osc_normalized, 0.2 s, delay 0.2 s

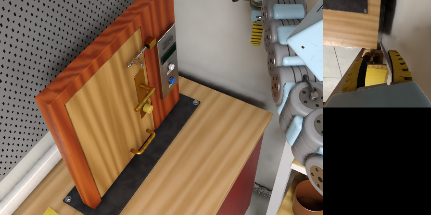R 583 -550 1268, 2 -3 -100, 34 -94 4, 60. Camera 217 478 2206, 39 -51 -77, -84 -54 -7

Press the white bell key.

[0.241, 0.102, -0.092, -0.123, -0.052, 0.170, 0.59]
